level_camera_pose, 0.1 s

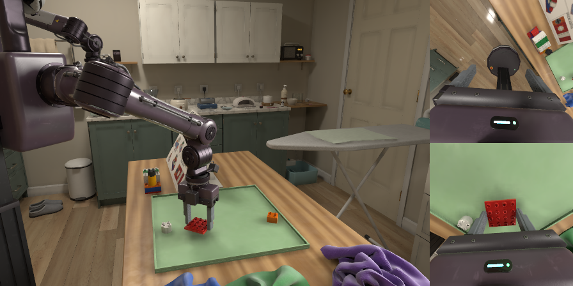R -51 452 761, 0 100 0, 90 0 -44, 63. L -487 128 1209, 0 100 0, 87 0 -49, 110. Base. Camera 497, 0 27 96, 100 1 0
R487613440500600500590500456063 L378532552500600500587500451110 B500500500

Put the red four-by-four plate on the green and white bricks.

R483608447500600500592500462054
